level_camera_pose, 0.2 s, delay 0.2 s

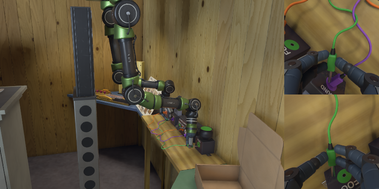R 279 641 1189, 4 96 26, 13 -26 96, 9, tips 0 -13 144, 12 13 146, -12 13 147. L 189 624 1540, 23 96 -18, -75 29 60, 9, tips 0 13 145, 12 -13 147, -12 -13 146. Base. Camera 1516, 0 28 96, 100 -1 0
R570660547504596526513474596009t500500500i500500500m500500500 L547656635523596482425529560009t500500500i500500500m500500500 B500500500

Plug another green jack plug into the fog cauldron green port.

R569660547496597524481476595000t500521489i500481492m500482491 L550657622514596478449527582000t500478489i500518492m500518492
